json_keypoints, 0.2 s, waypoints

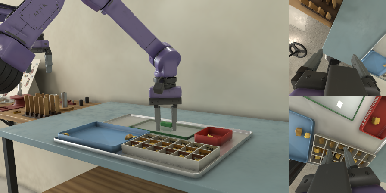R 384 -573 73, 0 0 -100, 24 -97 0, 38. L 586 38 230, 0 0 -100, 0 -100 0, 94. Base. Camera -494 -815 327, 93 33 -17, 33 -94 -3
{"right": {"points": [383.8, -572.6, 193.0, 376.7, -544.3, 72.9, 390.6, -601.1, 73.0]}, "left": {"points": [585.5, 37.9, 349.9, 585.5, -19.0, 229.8, 585.5, 95.0, 229.9]}, "base": [0.0, 0.0, 0.000]}

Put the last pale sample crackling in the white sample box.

{"right": {"points": [406.9, -500.5, 192.2, 389.7, -475.5, 72.1, 424.4, -526.2, 72.3]}, "left": {"points": [585.7, 38.4, 349.8, 585.7, -18.7, 229.8, 585.7, 95.3, 229.8]}}
